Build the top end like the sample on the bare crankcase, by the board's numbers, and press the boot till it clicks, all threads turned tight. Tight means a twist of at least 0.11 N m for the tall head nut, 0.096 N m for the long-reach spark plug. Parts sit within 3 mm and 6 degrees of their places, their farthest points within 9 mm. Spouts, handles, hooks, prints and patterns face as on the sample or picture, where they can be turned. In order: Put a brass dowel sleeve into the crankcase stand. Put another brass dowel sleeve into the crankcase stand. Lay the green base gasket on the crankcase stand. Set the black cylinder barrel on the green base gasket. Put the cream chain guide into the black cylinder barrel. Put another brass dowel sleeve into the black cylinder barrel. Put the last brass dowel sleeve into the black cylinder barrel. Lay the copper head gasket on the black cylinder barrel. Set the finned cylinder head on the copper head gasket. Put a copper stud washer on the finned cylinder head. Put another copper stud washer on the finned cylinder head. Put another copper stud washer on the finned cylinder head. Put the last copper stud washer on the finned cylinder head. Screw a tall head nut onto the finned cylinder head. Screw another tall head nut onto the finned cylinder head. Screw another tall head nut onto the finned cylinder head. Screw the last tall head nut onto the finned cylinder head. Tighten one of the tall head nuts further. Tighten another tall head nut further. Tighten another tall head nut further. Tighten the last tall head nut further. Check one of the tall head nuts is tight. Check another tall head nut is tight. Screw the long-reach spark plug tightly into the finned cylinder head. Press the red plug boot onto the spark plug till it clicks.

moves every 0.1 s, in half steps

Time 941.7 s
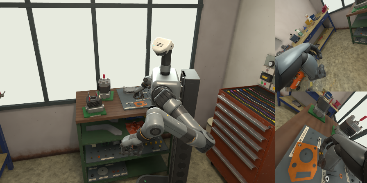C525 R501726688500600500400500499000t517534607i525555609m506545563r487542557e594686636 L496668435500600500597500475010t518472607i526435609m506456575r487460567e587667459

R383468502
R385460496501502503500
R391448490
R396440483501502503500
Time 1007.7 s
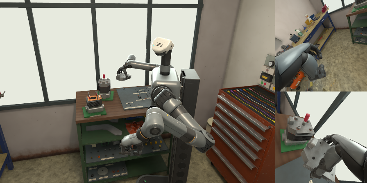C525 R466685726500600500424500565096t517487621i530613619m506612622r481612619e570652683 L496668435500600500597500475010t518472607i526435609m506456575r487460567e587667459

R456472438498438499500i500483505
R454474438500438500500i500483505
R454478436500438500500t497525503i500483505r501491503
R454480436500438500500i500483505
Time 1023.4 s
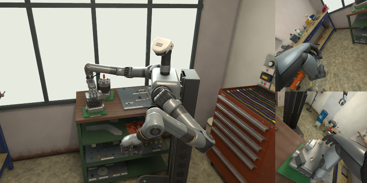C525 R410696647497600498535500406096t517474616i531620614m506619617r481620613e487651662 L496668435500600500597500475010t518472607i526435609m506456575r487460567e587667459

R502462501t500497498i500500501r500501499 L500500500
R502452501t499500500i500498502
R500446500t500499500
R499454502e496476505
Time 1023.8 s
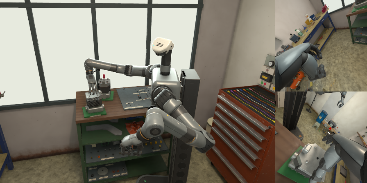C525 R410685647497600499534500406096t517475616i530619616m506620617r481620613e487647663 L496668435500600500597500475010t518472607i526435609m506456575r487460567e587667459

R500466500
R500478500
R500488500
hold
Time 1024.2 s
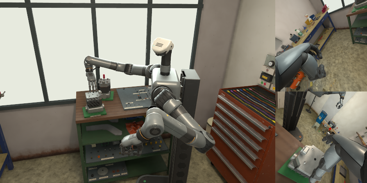C525 R410681647497600499534500406096t517476617i530619616m506620617r481620613e486644663 L496668435500600500597500475010t518472607i526435609m506456575r487460567e586667459

hold
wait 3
R498502499
hold
R498502499
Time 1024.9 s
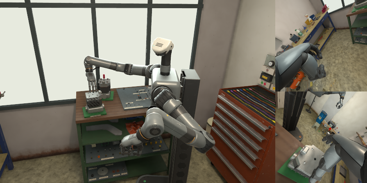C525 R410682647497600499534500406096t517475617i530619616m506620617r481620613e486644663 L496668435500600500597500475010t518472607i526435609m506456575r487460567e586667459

hold
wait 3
Rt500500499i500499501m500493502r500498501
Rt500504502i500494504m500467502r502476505
Rt500509504i499490507m500435482r505438494
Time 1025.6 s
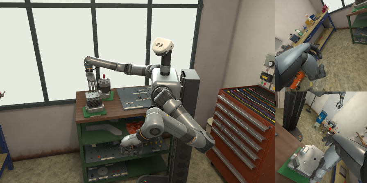C525 R410682647497600499534500406096t517476617i530615618m506598619r482605617e486644663 L496668435500600500597500475010t518472607i526435609m506456575r487460567e586667459

Rt500511505i499488506m500436461r506427467
Rt500509504r504448451
Ri500496502m500487475r501480461
Ri500499501
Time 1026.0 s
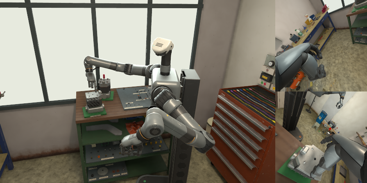C525 R410682647497600499534500406072t517487622i529606623m506545578r487540570e486644663 L496668435500600500597500475010t518472607i526435609m506456575r487460567e586667459

Rm500498495r500500494
R504500501t499503501i499492502
R514504509t500508502i499488502
R530510519t500511502i499489501 L502500501
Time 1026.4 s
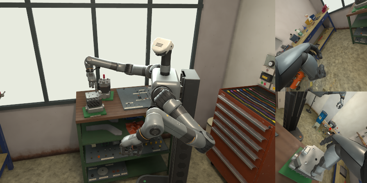C525 R412682648497600499534500406061t517492623i528596626m506544575r487540567e487645664 L496668435500600500597500475010t518472607i526435609m506456575r487460567e586667459

R557518532t500510501i499489497e559498556
R582526545t499510498i499491493e583494571
R601532556501500498500t500510493i500489487
R608534560t500511488i499489487
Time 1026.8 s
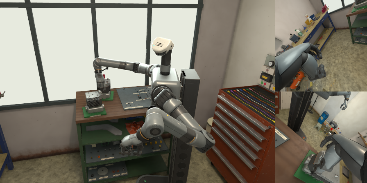C525 R430688658497600499534501406039t517507620i527581615m506544575r487540567e504645677 L496668435500600500597500475010t518472607i526435609m506456575r487460567e587667460

R608534560t500511486i499490491
R607532558499498497500t500510490i499490496
R607532558t500510495i499491499e593456532
R606534560t500510498i499494499e591440525
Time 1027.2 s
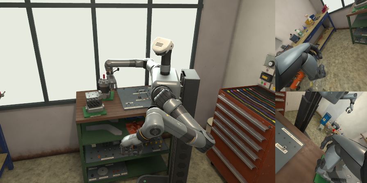C525 R453696671498600499535500406020t517519608i526569609m506544575r487540567e526639687 L496668435500600500597500475010t518472607i526435609m506456575r487460567e587667460

R606534560501500498500t500504499i499495499e580430513
R607534558i500498500e567420502
R606534560501498498500t500501500e547412493
R606536560t500502500
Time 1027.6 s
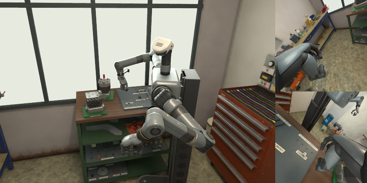C525 R476704684498600500535500406015t517523608i526566609m506544575r487540567e541622688 L496668435500600500597500475010t518472607i526435609m506456575r487460567e587667459

R605536557499498497500t500504500
R605538557t500501499i500497499m500500499
R604542559501500498500t501505499i500494498m500500497r500500498
R603544557t500501500i500499500m500500499r500499500
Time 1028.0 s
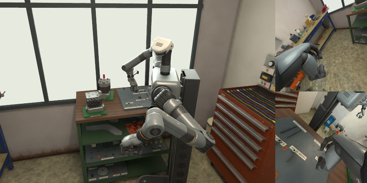C525 R498713697499600500535500406009t518527607i525562608m506544574r487540566e542608684 L496668435500600500597500475010t518472607i526435609m506456575r487460567e587667460

R601550556501498498500t501504499i500498499m500500499r500500499
R598554555t499499501i500503501m500500502r500500501
R584558546
R564558535501500498500i500503501
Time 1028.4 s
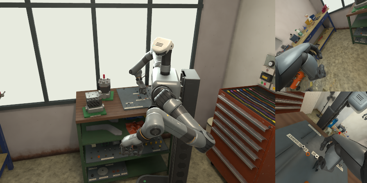C525 R517725707499600500536500407010t517527608i526565609m506543575r487540566e543611685 L496668435500600500597500475010t518472607i526435609m506456575r487460567e587667460

R538546519
R516530508
R503514503
R500506500
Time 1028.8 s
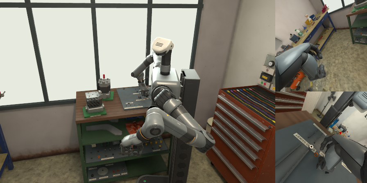C525 R521730709500600500536500407011t517527608i526566609m506544575r487540567e545617687 L496668435500600500597500475010t518472607i526435609m506456575r487460567e587667460

Rt501500500
hold
hold
R503510499
R508522496
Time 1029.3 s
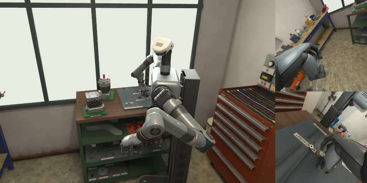C525 R521731709500600500536500407011t518527608i526566609m506544575r487540567e545617687 L496668435500600500597500475010t518472607i526435609m506456575r487460567e587667460

R508526496
R505524498
R500518500
R500514500
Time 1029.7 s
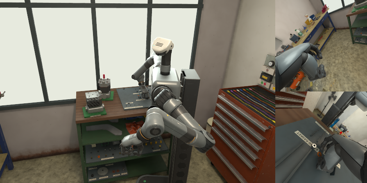C525 R522736709500600500536500407011t518527608i526566609m506544575r487540567e546622688 L496668435500600500597500475010t518472607i526435609m506456575r487460567e587667460

hold
R500504500
Rt499500500
hold
hold
